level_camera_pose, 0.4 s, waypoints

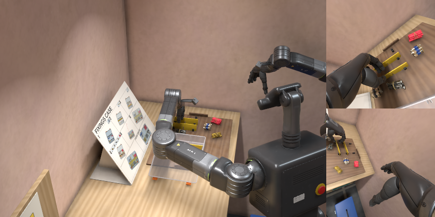R 431 946 1622, 0 100 0, -44 0 90, 96, tips 15 -12 123, 21 106 124, 4 106 125, -13 107 122, -28 104 102. L 71 1151 1655, 0 100 0, -21 0 -98, 14, tips 15 -32 124, 24 -61 125, 7 -61 125, -10 -40 66, -21 -40 59. Camera 1221, -1 55 84, 100 1 0
R608736655500600500456500590096t500500500i500500500m500500500r500500500l500500500 L518788664500600500479500402014t500500500i500500500m500500500r500500500l500500500

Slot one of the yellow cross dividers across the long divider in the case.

L518795664500600500479500402005t500496500i500505500m500504500
